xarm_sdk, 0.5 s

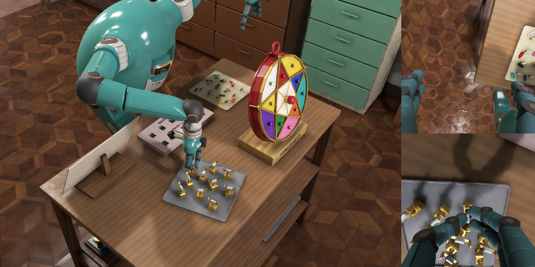R 513 -370 55, 1 0 -100, -23 97 0, 0, tips 0 -9 145, 12 8 146, -12 8 146. L 362 379 211, 1 0 -100, 0 -100 0, 126, tips 0 75 145, 12 -74 147, -12 -74 147. Base. Camera 994 -1187 1090, -35 64 -68, 87 50 2
right.set_servo_cartesian([512.5, -370.3, 54.7, -179.9, 0.6, -166.5])
right.set_gripper_position(1)
right.move_thumb(0.0, -9.3, 145.4)
right.move_index(11.5, 7.7, 146.5)
right.move_middle(-11.5, 8.0, 146.4)
left.set_servo_cartesian([361.7, 378.8, 210.7, 179.9, -0.5, 0.0])
left.set_gripper_position(850)
left.move_thumb(0.0, 75.1, 145.4)
left.move_index(11.5, -74.1, 146.5)
left.move_middle(-11.5, -74.1, 146.5)
base.move(0.0, 0.0, 0.0)

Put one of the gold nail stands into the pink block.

right.set_servo_cartesian([491.0, -337.9, 75.6, -180.0, 0.5, -142.4])
right.set_gripper_position(3)
right.move_thumb(0.0, -0.9, 141.8)
right.move_index(11.5, 0.9, 143.6)
right.move_middle(-11.5, 1.1, 143.7)
left.set_servo_cartesian([361.8, 378.6, 210.8, 179.9, -0.5, 0.0])
